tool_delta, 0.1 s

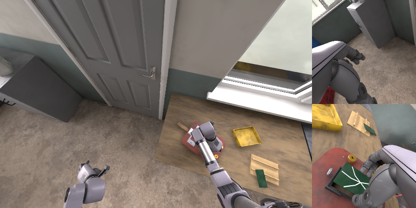R 395 878 126, 2 100 -1, 77 -2 -63, 48, tips 14 14 124, 23 76 125, 5 76 125, -12 41 60, -27 39 54. L -348 774 -18, -5 99 12, 92 9 -39, 96, tips 15 12 123, 26 -105 124, 5 -106 125, -16 -106 122, -40 -102 103. Base. Head -15 63. Camera 952, 0 89 45, 100 0 0

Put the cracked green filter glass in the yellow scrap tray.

R510507492500506495485t500506500i500497499m500498499r500500500l500500500 L500500500 B500500500
